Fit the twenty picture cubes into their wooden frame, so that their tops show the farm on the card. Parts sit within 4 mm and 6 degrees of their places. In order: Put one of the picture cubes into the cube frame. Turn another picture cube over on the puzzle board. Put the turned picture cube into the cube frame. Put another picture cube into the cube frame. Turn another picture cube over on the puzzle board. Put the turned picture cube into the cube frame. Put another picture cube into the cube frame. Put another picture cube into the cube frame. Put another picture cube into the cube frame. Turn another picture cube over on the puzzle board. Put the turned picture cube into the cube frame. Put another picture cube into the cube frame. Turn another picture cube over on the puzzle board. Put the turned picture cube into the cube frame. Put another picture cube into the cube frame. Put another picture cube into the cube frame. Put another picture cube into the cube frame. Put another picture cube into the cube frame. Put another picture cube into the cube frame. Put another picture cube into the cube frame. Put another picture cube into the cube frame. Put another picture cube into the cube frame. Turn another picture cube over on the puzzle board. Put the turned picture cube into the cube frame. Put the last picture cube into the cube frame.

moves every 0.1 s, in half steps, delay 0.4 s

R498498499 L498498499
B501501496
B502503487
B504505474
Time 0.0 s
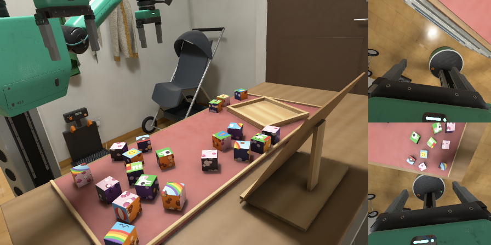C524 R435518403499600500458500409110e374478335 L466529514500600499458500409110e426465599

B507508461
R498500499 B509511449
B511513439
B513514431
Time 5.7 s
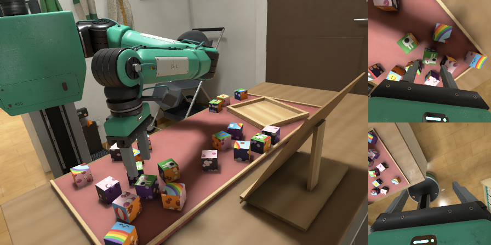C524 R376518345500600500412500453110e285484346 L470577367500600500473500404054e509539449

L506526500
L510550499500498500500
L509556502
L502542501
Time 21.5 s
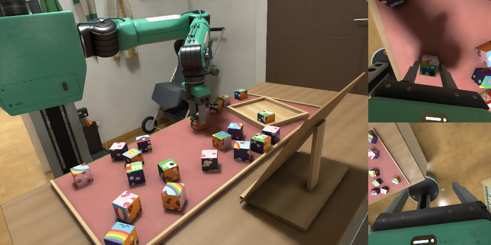C524 R376518345500600500412500453110e286484346 L504589449501600500547500412052e514516540

L496500499
hold
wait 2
L499496504
L500496506500500500483
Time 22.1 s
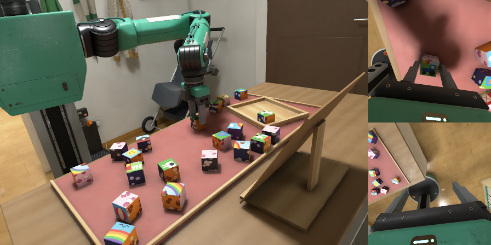C524 R376518345500600500412500453110e285484346 L504589449500600500547500412052e514516539

L499496504
hold
hold
L498494501
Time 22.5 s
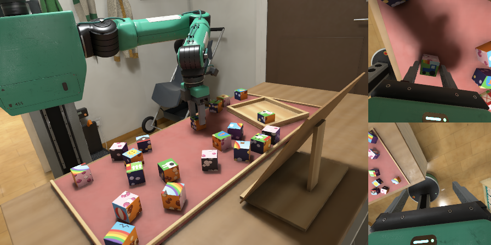C524 R376518345500600500412500453110e285484346 L504589450500600500547500412039e513516540

L498478501
L498458501
L498442501
L502436501
L518444499
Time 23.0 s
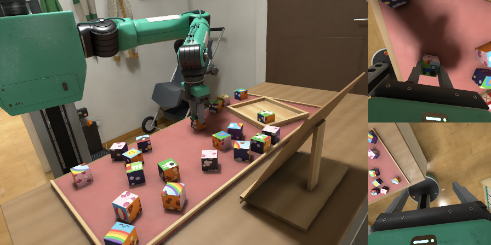C524 R376518345500600500412500453110e285484346 L504586450500600500547500412039e513516540

L543460497500502500500
L579476495
L612484494500504500500
L631492493500506500500
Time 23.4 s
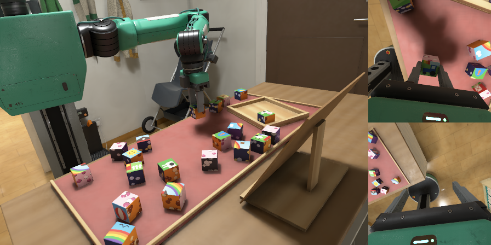C524 R376518345500600500412500453110e285484346 L506576450500600500547500412039e512514542

L633496493499506498500
L630498491499506498500
L630500491501506498500
Re504500499 L630504491e522516444
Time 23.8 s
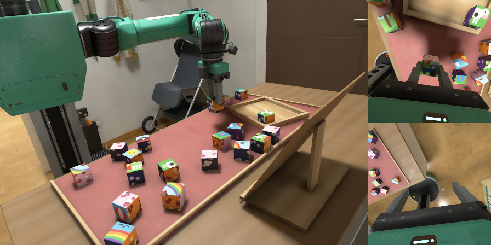C524 R376518345500600500412500453110e285484346 L530572448499600500544500410039e513515540

L625508493501504498500e522512442
L598508494499504498500
L561510496499504498500
L529504498
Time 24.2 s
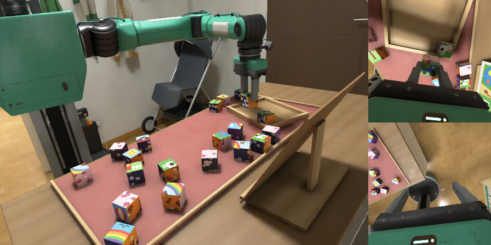C524 R376518345500600500412500453110e285484346 L555573447499600500541501409039e517519531

hold
hold
hold
hold
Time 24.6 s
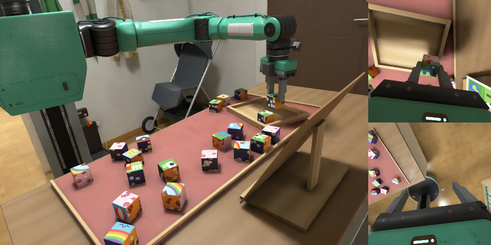C524 R376518345500600500412500453110e285484346 L570575446499600500539500408039e519520524

hold
hold
L498496499
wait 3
L497516503
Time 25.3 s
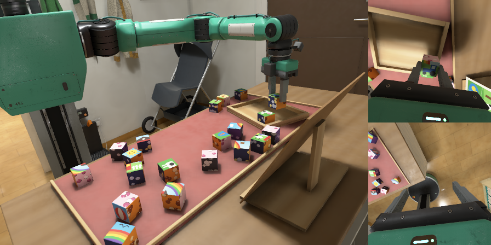C524 R376518345500600500412500453110e285484346 L570575446500600500539500408039e520520524

L495538504
L495550504
L496546501
L495532497
L492518492
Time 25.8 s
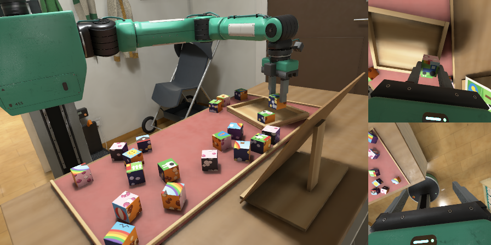C524 R376518345500600500412500453110e285484346 L570579446500600500539500408039e520521524

L492508492
L494504493500500500510
L498502499500500500507
hold
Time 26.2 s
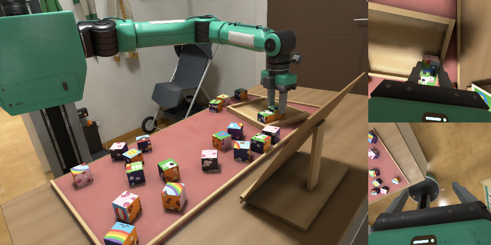C524 R376518345500600500412500453110e285484346 L569586446500600500539500408039e520522523

hold
hold
hold
hold
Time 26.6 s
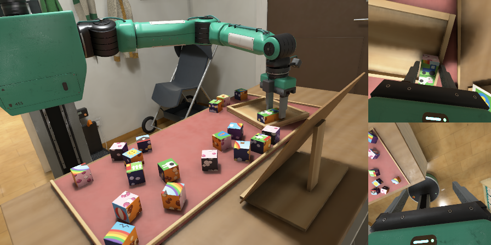C524 R376518345500600500412500453110e285484346 L569588445500600500539500408046e520523523

L498470501
L495444497500498500500
L486440485499492498500
L473458468499484498508
L450472439499468498500
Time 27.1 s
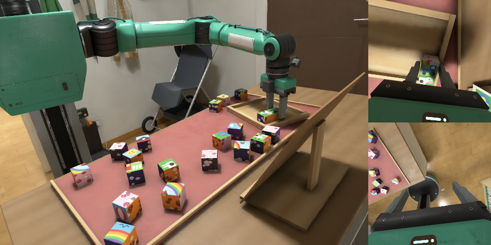C524 R376518345500600500412500453110e285484346 L569584444500600500539500408046e520522523

L431480415500456500500
L419488402500452500500e513510434
L417492402500450500500e511510428
L418494404499448498500e509510427
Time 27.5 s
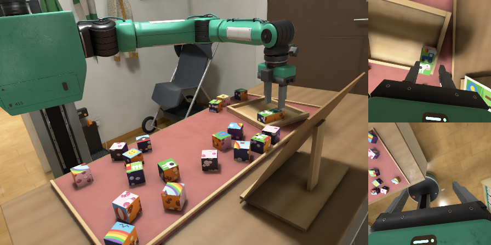C524 R376518346500600500412500453110e285484346 L564577438500600500551500414054e521522520

L420498404499448498500
L420504404499450498500
L423510407498452501500
L439512430498462501500
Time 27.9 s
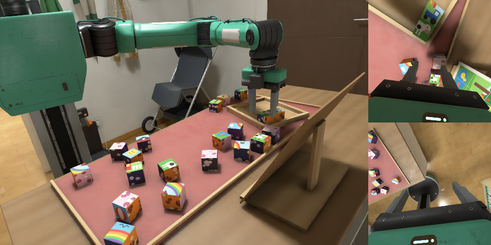C524 R376518345500600500412500453110e285484346 L547576417500600500578500437054e523524507

L459512455500474500500
L480506481
L492500494
hold
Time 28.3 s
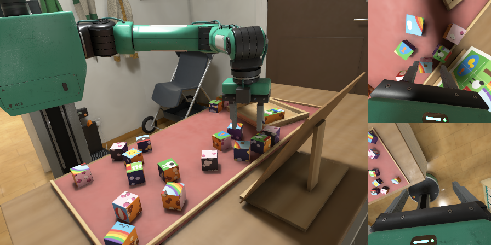C524 R376518345500600500412500453110e285484346 L533578398500600500594500466054e523528491

L498496501498500501500
hold
L499502502
L502518506
L502534508499498498500
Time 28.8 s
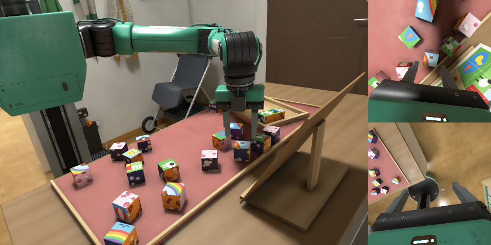C524 R376518346500600500412500453110e285484347 L530579396500600501596500471054e523529488

L502540508
L499538504500500500500
L499526502
L498516501500500500481
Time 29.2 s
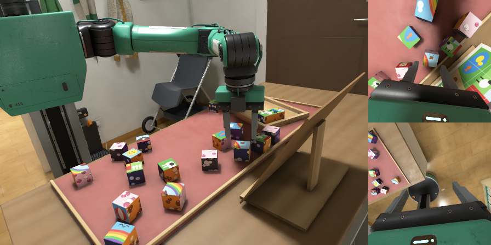C524 R376518345500600500412500453110e285484347 L531581396500600500596500471054e523530489

L498506501
hold
hold
L498496501
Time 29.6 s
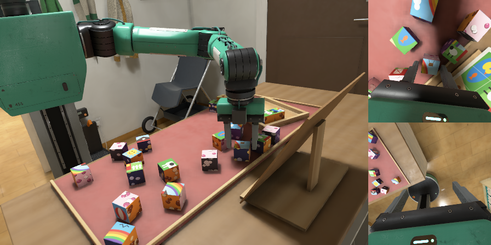C524 R376518345500600500412500453110e285484346 L531588397500600500596500472052e522532489

L498480501
L498460501e502480493
L499440502
L499432504
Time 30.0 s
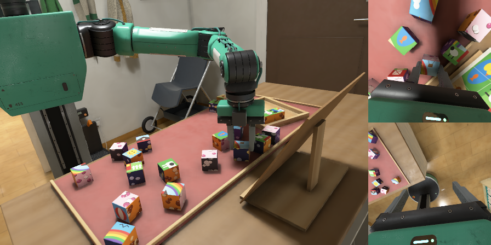C524 R376518345500600500412500453110e285484346 L531589397500600500596500472039e522532489

L510442514500506500500
L525460530500514500500
L549476557500526500500
L567482579500536500500
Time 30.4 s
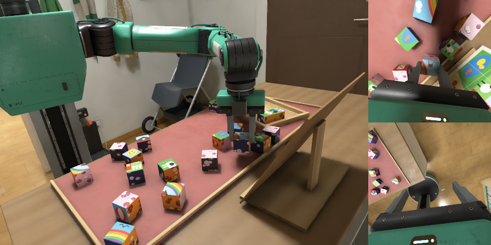C524 R376518345500600500412500453110e285484346 L531579397500600500596500472039e523528489

L578488588502540501500
L579494590502542501500
L578498588502542499500
L578498588500542500500
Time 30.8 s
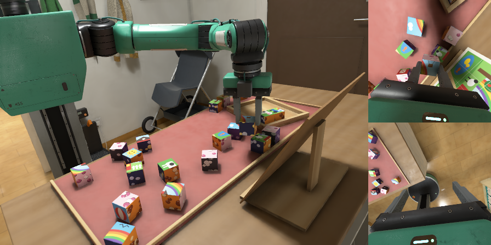C524 R376518345500600500412500453110e285484346 L541572407500600499590499456039e523525499

L578496588500542500500
L577498591500542500500
L576504589500542500500
L575508585500540500500
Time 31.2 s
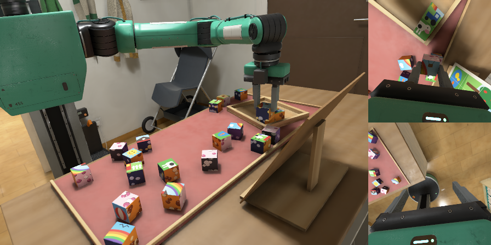C524 R376518345500600500412500453110e285484346 L559572428500600500570500428039e522523512

L557508565502532499500e498490515
L537506544502522499500
L515502519
L502500508
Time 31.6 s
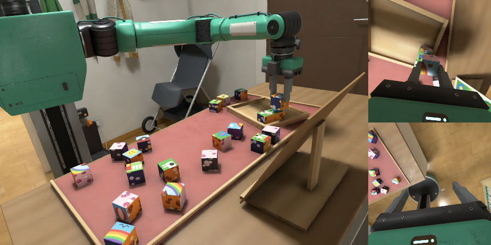C524 R376518346500600500412500453110e285484346 L574573444499600499549500413039e520522521

hold
hold
L496516501
L496538501
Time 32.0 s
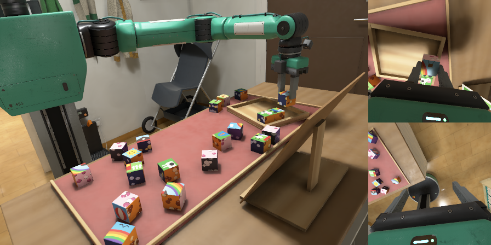C524 R376518345500600500412500453110e285484346 L579575450500600500540500408039e520520522

L496548501
L496546501
L493532496
L492520492
L492508492
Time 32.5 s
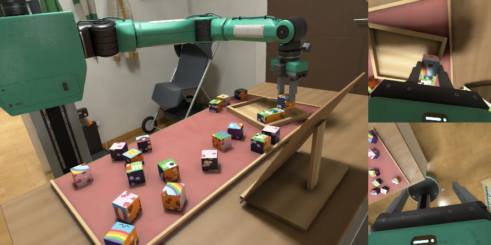C524 R376518345500600500412500453110e285484346 L579580450500600500540500408039e520522522

L494506493500502500510
L497502497498502501507
hold
hold
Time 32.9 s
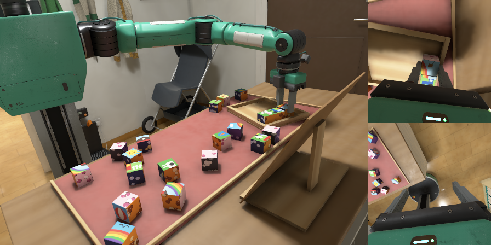C524 R376518345500600500412500453110e285484346 L578587449500600500540500408039e520523521

hold
hold
hold
L498470501
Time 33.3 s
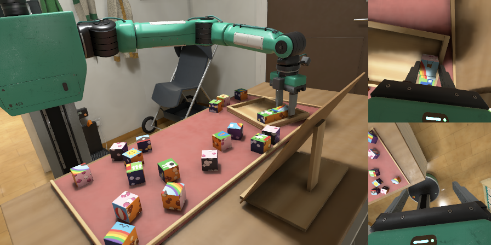C524 R376518345500600500412500453110e285484346 L578588449500600500539500408046e520523521

L495446497
L482444488499502498500
L463462473501508498508
L434476448502516499500
L409482425500522500500
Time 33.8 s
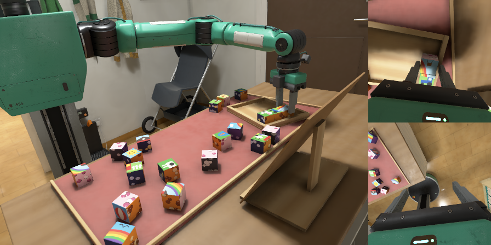C524 R376518345500600500412500453110e285484346 L577581448500600499539500408046e520522521

L396486416500524500500
L394488417500524500500e508504461
L394492417501524502500
L394494417499524502500
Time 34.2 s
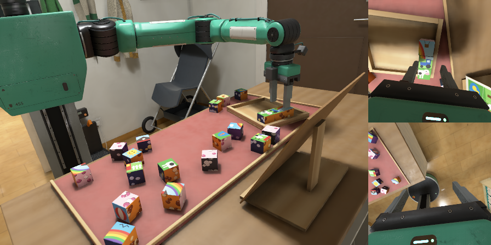C524 R376518345500600500412500453110e285484346 L563577436501600500528500404054e521522519

L394498417498524501500
L394496417500524500500
L394496415500524500500e504514416
L396498416500524500500e501508413
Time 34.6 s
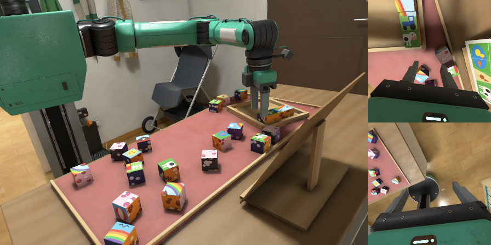C524 R376518345500600500412500453110e285484346 L542576418500600500510500401054e522524510

L394498417498524501500
L394498417498524501500
L394496417500524500500
L396496416500524500500e480512396
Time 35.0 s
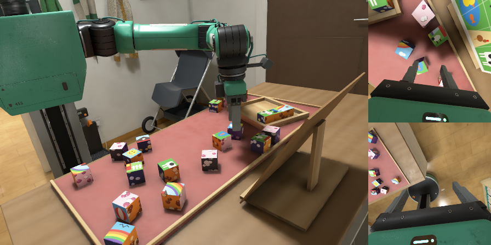C524 R376518345500600500412500453110e285484346 L523576402501600500495500400054e523526495

L396498416500524500500e475504395
L396498416500524500500
L396502416500526500500
L396504416498526501500
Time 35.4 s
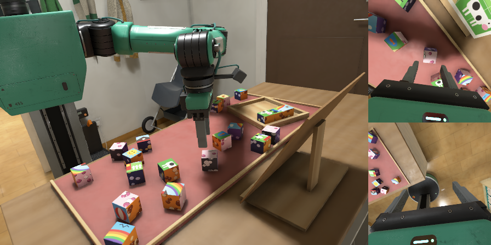C524 R376518345500600500412500453110e285484346 L501575384500600500478500402054e521529474

L395510419498524501500
L400510422498522501500e443502404
L423508440500518500500e450500424
L450504462500512500500
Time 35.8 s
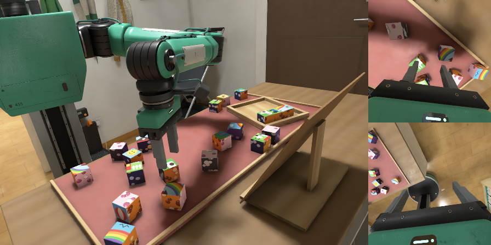C524 R376518345500600500412500453110e285484347 L480576366500600500460500408054e513531452

L477502484
L493498496498502501500
hold
hold
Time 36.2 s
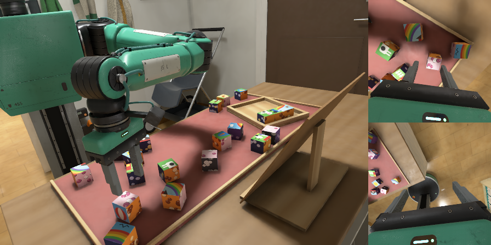C524 R376518345500600500412500453110e285484346 L463578352500600501448501414054e503531436

hold
hold
L501500504
L502500506
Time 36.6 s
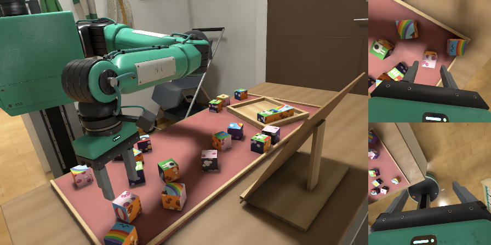C524 R376518345500600500412500453110e285484347 L463578352500600500448500415054e502531435

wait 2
L501498502
hold
L499508502
L497526503500498500500
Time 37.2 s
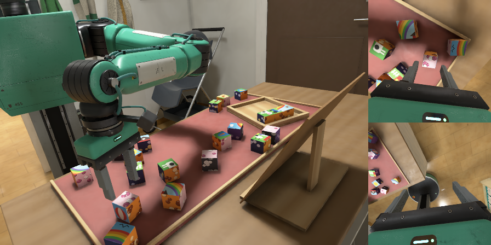C524 R376518345500600500412500453110e285484347 L463579352500600500448500415054e503532436

L497540505
L499542502
L499534502
L499522502
L499508502498500501481
hold
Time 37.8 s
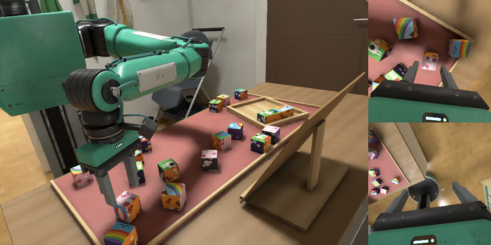C524 R376518345500600500412500453110e285484346 L463585353500600500449500414054e502535436

L501498502
hold
L501488502
L501470502
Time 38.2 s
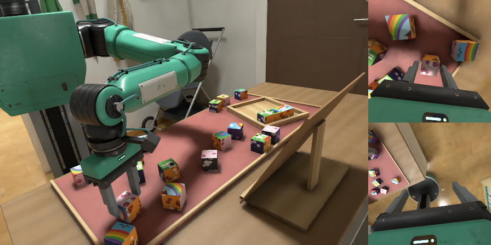C524 R376518345500600500412500453110e285484347 L462589353500600500449500414039e502537437

L501448502
L499434502e502464493
L505438511499504498500
L515454525496510493500
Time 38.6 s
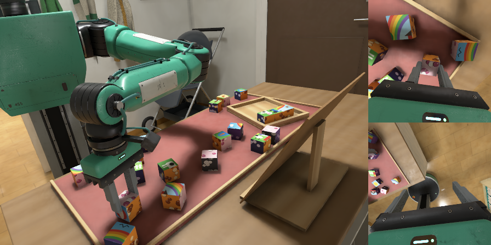C524 R376518345500600500412500453110e285484346 L463587353500600500449500414039e502536436

L533472551489524484500
L553480581482538478500
L565488602476548473500
L567494608472550474500
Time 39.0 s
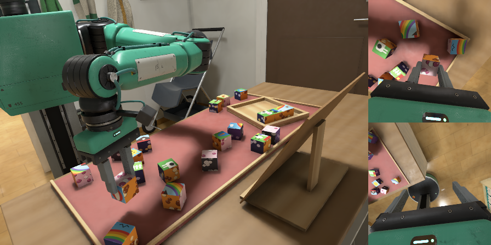C524 R376518345500600500412500453110e285484346 L465574356503600497444500417039e504530438

L562498605471550477500
L561498601468552480500e544488683
L559498602466552482500
L555494603465550487500
